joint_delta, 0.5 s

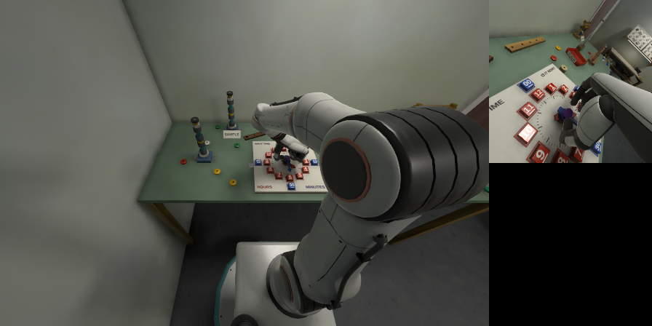R joints -11 4 119 -65 77 91, 525 -50 835, 0 -3 -100, 18 -98 3, 21, tips 23 36 155, 24 96 156, 9 61 104, -14 59 90, -31 56 80. Torso joints 348. Base. Head 0 50. Camera 18 156 1410, 64 0 -77, 0 -100 0

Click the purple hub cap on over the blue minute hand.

R503485487499528469499t500501500i500500500m499500501r500499503l501500504 B500500500 E501500
